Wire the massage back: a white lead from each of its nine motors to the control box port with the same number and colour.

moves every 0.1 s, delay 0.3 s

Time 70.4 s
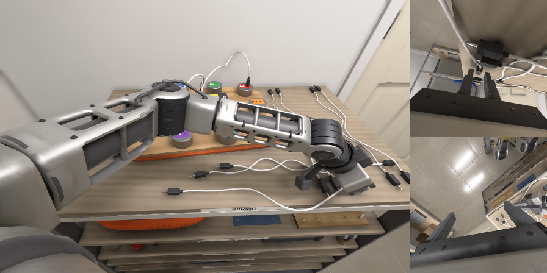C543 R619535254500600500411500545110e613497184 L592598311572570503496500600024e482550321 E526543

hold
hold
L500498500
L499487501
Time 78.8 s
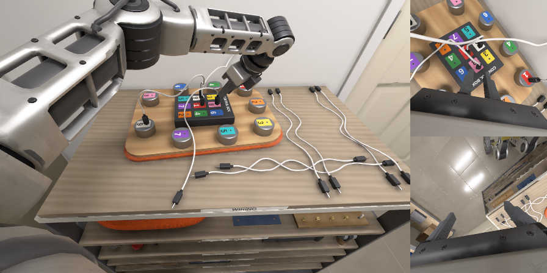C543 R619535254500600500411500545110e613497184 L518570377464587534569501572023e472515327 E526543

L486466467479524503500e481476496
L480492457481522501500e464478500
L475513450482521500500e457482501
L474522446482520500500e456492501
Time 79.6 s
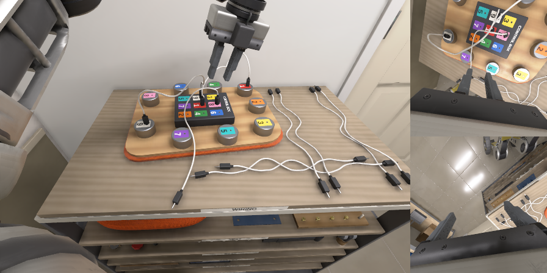C543 R619535254500600500411500545110e613497184 L506552347472596499595527513029e450501325 E526543

L481537457484518495500
L483541462485518495500e479524503
L484542465485517494500e484525502
L485541468486516494500
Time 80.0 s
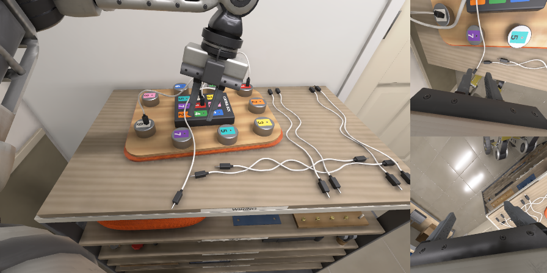C543 R619535254500600500411500545110e613497184 L496564326474595483595522479029e437509327 E526543

L487536473488513494500
L491528479491510495500
L494518486494507497500
L497508494
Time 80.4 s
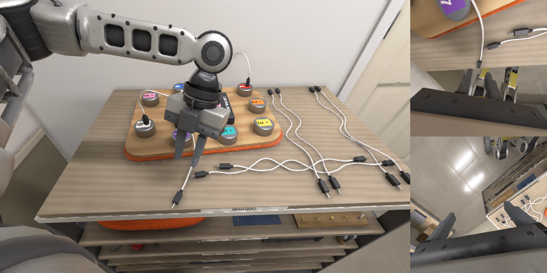C543 R619535254500600500411500545110e613497184 L489582311476592469588507452029e430520328 E526543

hold
hold
L499507498493499504500
L497514496487499509500
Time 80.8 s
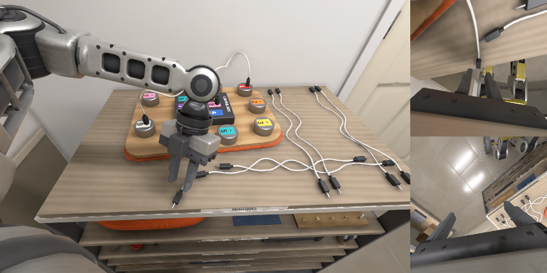C543 R619535254500600500411500545110e613497184 L486589306477591465583500445029e429523328 E526543

L496517496486500509500
L497516497489500507500
L498515498494500504500
L500513499
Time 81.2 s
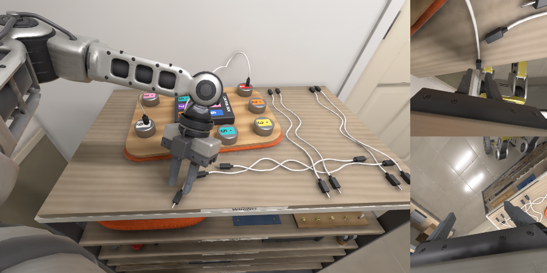C543 R619535254500600500411500545110e613497184 L486593305470583454584500446029e433528329 E526543

L500508500
L500503500500500500471
hold
hold
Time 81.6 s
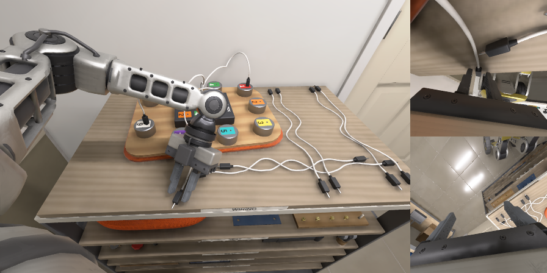C543 R619535254500600500411500545110e613497184 L485599305466578447584500446029e436532330 E526543

hold
L500497501
L499485502501500499500
L498471506503500498500
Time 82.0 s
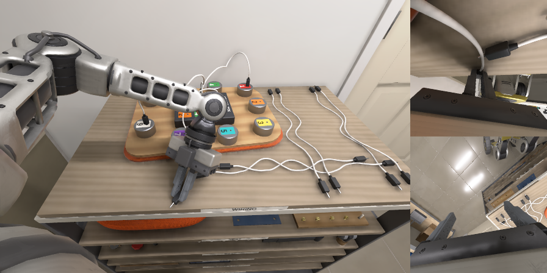C543 R619535254500600500411500545110e613497184 L485599305466578447584500445012e436532330 E526543

L495460519508499496500
L492455532514499493500e477472491
L490453539517500491500e472470487
L489452541518500491500
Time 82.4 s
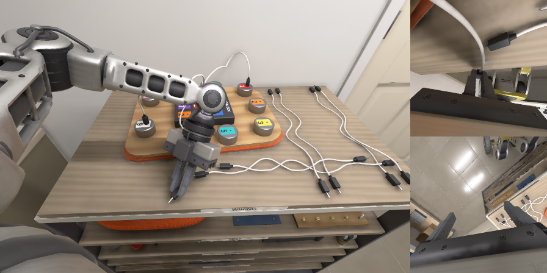C543 R619535254500600500411500545110e613497184 L484590307468580450584500446012e431526328 E526543

L489452541518499491500
L489453542518499490500
L489453542518500490500
L489453542518500490500e484487487
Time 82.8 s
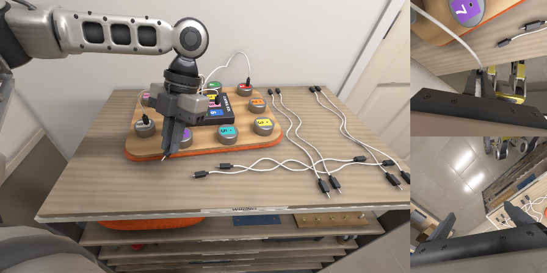C543 R619535254500600500411500545110e613497184 L480569324480594472585502447012e419516323 E526544

L488457545519499490500
L487462549519499490500
L486469554518499490500
L486477557518499490500
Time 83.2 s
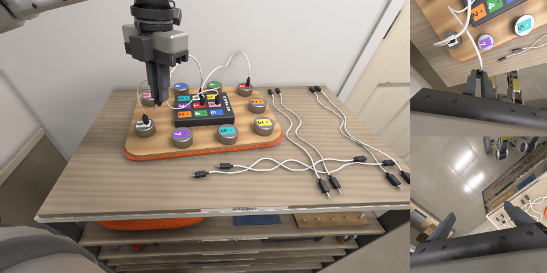C543 R619535254500600500411500545110e613497184 L476549342496600498585502448012e412511317 E526544

L485490559519499489500
L485504559520499489500
L487523550520499489500
L491539537519499489500e475523483
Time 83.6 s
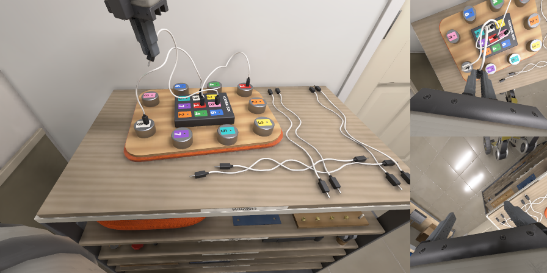C543 R619535254500600500411500545110e613497184 L470536366512596525587502450012e407513315 E526544

L494550525518500490500
L496553517516500490500
L498551512514500491500
L499545510512500492500
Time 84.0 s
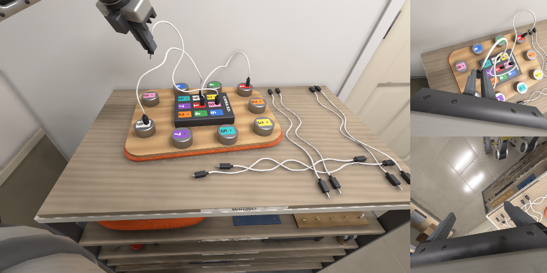C543 R619535254500600500411500545110e613497184 L465548386526582551588502452012e398522309 E526544

L500534507509500494500
L499523504506500495500
L500512501
hold
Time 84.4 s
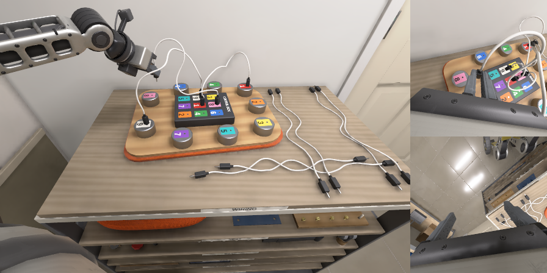C543 R619535254500600500411500545110e613497184 L463568392535566566588501453012e393529304 E526543

hold
hold
L488504507
L476508513
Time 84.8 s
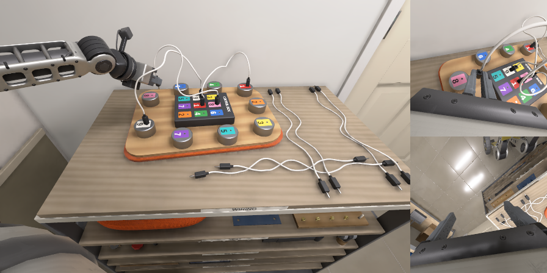C543 R619535254500600500411500545110e613497184 L463572392537563569588500453012e393530303 E526543

L477512511
L486514507
L494513503
L499511501
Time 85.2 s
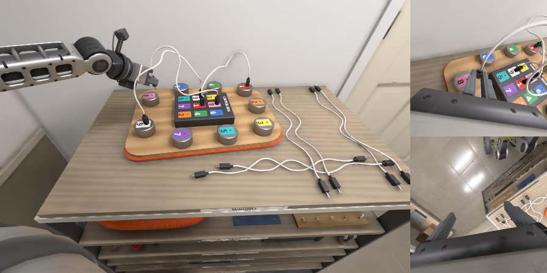C543 R619535254500600500411500545110e613497184 L457574396537563568588500453012e392530302 E526543

L500508500
L500507500
L500506500
L501505501500501501500
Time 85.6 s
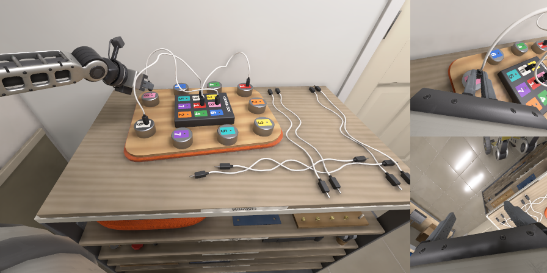C543 R619535254500600500411500545110e613497184 L455579397537563568588500453012e392531303 E526543

L500506500
L500507501
hold
hold
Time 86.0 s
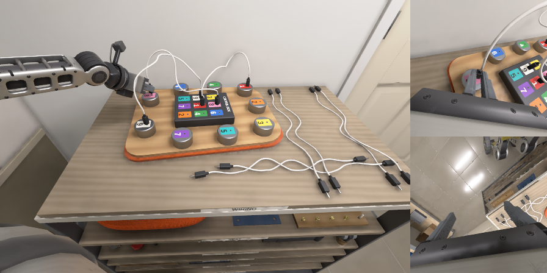C543 R619535254500600500411500545110e613497184 L455581398537563568588501452012e393531303 E526543

hold
L500507501499499500500
L500510501498499501500
L500513501498500501500
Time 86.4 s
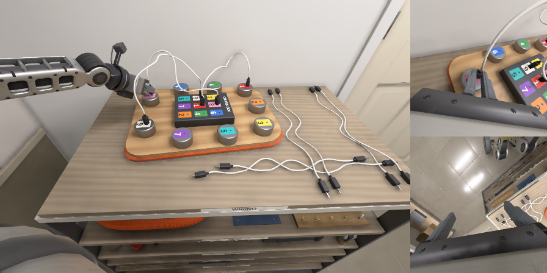C543 R619535254500600500411500545110e613497184 L455582398537563568588501452012e393531303 E526543

L501516502
L501517502497500501500
hold
hold
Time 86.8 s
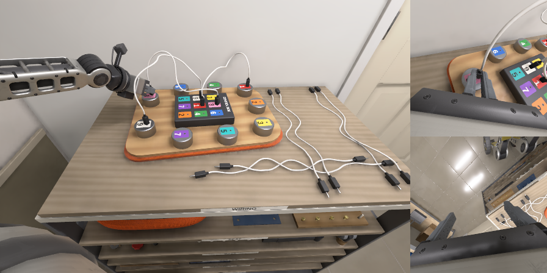C543 R619535254500600500411500545110e613497185 L455583398537562569588500452012e393531304 E526544

L501513502
hold
hold
L501509501498500501500
L500506501499500500500
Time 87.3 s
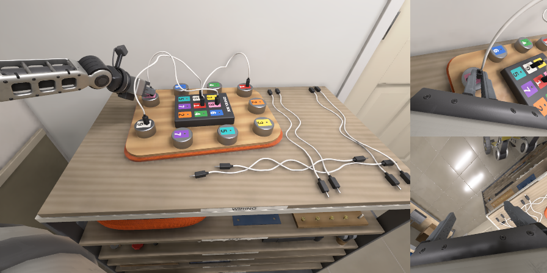C543 R619535254500600500411500545110e613497185 L455584398537563568588500452012e393532305 E526543

L500503500500500500500
L500501500
L500499500500500500500
L500498499
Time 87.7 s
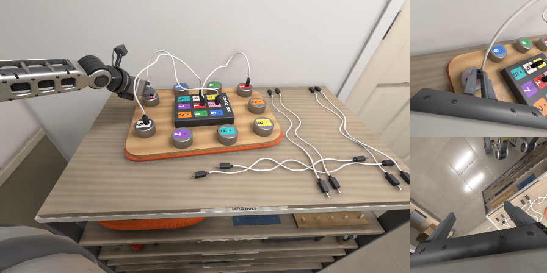C543 R619535254500600500411500545110e613497184 L455584398537563568588500452012e393532304 E526544

hold
hold
L500498499500500500511
hold
hold
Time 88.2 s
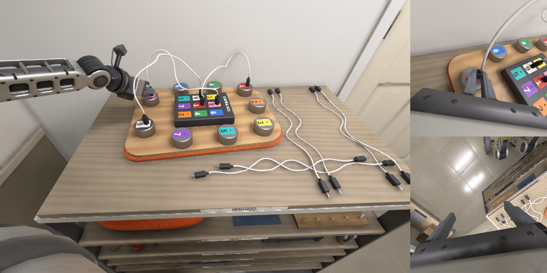C543 R619535254500600500411500545110e613497184 L455584397537563569588500452012e393531303 E526543

hold
L499499500499500500500
L496492495493500504500
L493483488486500507500
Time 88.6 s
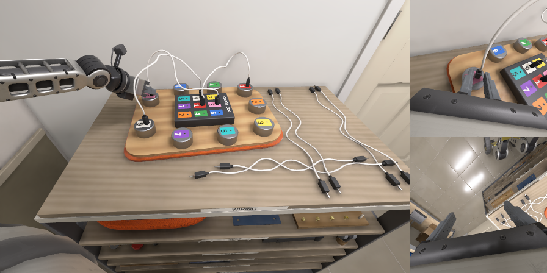C543 R619535254500600500411500545110e613497184 L455583397537563569588500452023e393531303 E526543

L492472482482499508500
L492463481479496507500
L498452484478488502500e512483513
L504444486480478496500e516478516
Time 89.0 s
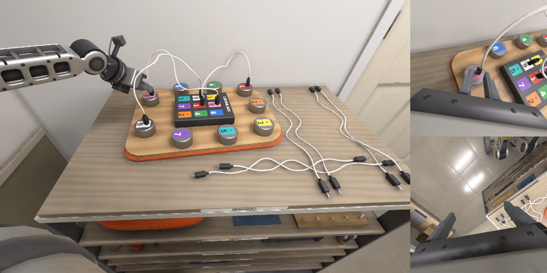C543 R619535254500600500411500545110e613497184 L452576393531576557588499453023e393529303 E526543

L509446484481470493500
L512453479481466492500
L516465473483465492500
L519476467485464493500
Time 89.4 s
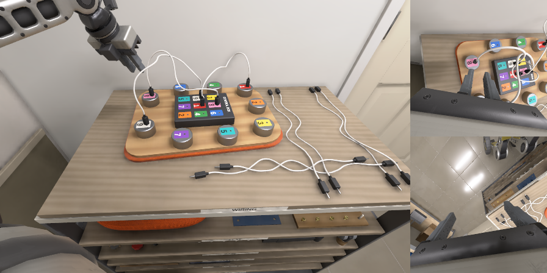C543 R619535254500600500411500545110e613497184 L453554386521590538597485482023e398521309 E526544

L521484464486463494500
L522487463486463495500
L521488463487463496500e510487505
L521487462488462498500e511484504
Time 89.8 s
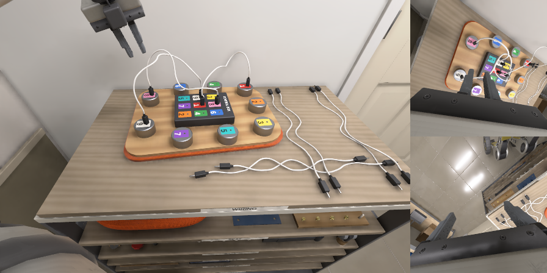C543 R619535254500600500411500545110e613497184 L460542372514596525589477539023e403516312 E526543

L522487462488462499500e513484505
L522488463489462499500e515485506
L521488464490463500500e514484504
L519489466491465501500e514486504
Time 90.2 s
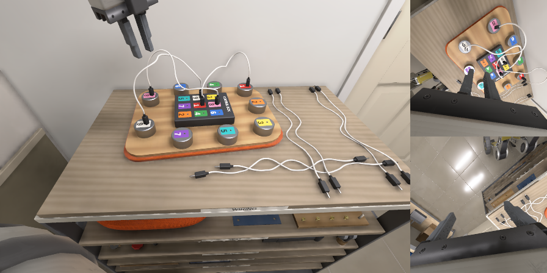C543 R619535254500600500411500545110e613497184 L469536355506599513553486583023e408510314 E526544

L515491473493472502500
L511494481495480502500
L506497490497489501500
hold
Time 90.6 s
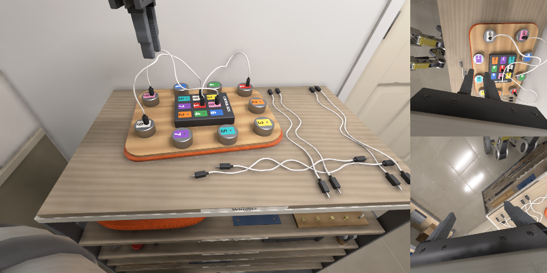C543 R619535254500600500411500545110e613497184 L477532341501600502507498600023e414504316 E526543

hold
hold
B500500498
B500500492
B500500483
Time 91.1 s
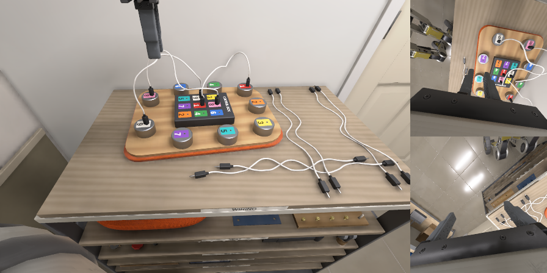C543 R619535254500600500411500545110e613497184 L479531338500600500497500600023e416503316 E526543

B500500473
B500500464
R500500499 L501500500 B500500456
B500500449
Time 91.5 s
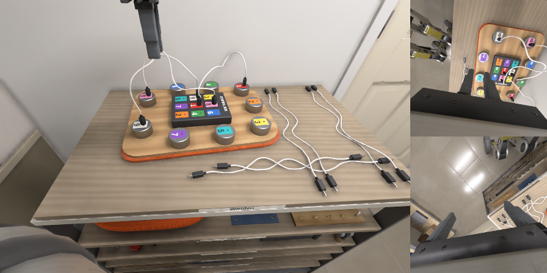C543 R619535254500600500411500545110e613497183 L479531338500600500497500600023e417503317 E526543

R501500499 B500500442
B500500436
B500500431
L501500500 B500500426
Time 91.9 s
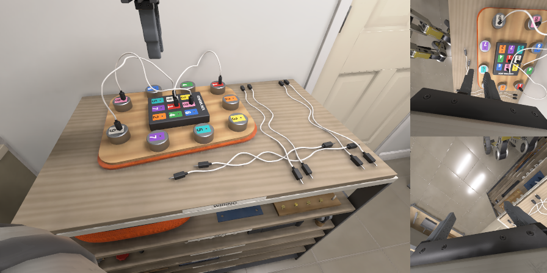C543 R619535254500600500411500545110e612497181 L479531338500600500497500600023e418503318 E526543

B500500423
R500500499 B500500421
B500500419
B500500419
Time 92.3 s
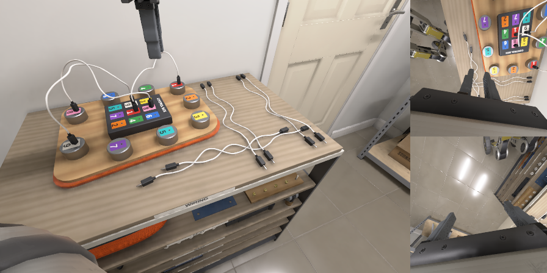C543 R619535254500600500411500545110e612497180 L479531338500600500497500600023e419503319 E526544

B500500420
B500500422
B500500425
B500500429
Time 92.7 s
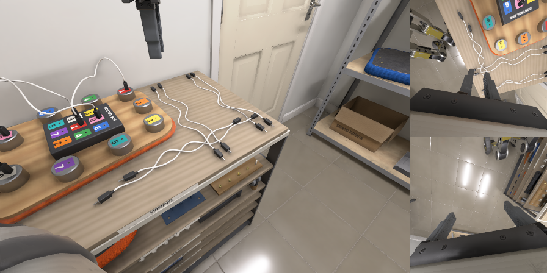C543 R619535253500600500411500545110e612497180 L479531338500600500497500600023e419503319 E526544

B500500433
B500500439
R500500501 B500500446
L499500500 B500500454
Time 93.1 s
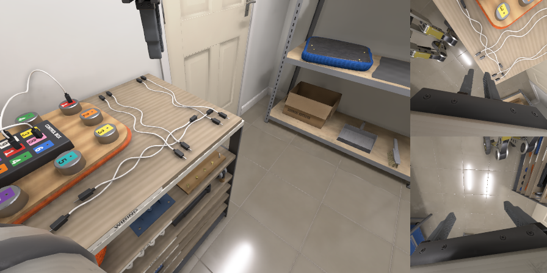C543 R619535254500600500411500545110e612497181 L479531338500600500497500600023e418503318 E526544

B500500462
B500500470
R499500501 B500500479
L499500500 B500500488
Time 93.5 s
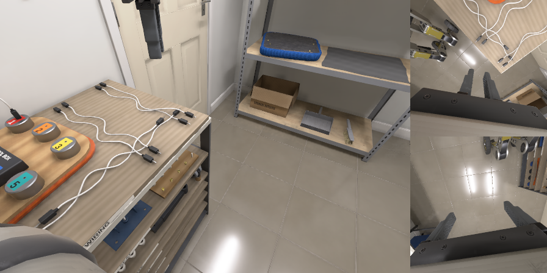C543 R619535254500600500411500545110e613497182 L479531338499600500497500600023e417503317 E526543

B501500496
B507500500
B516500500
B526500500
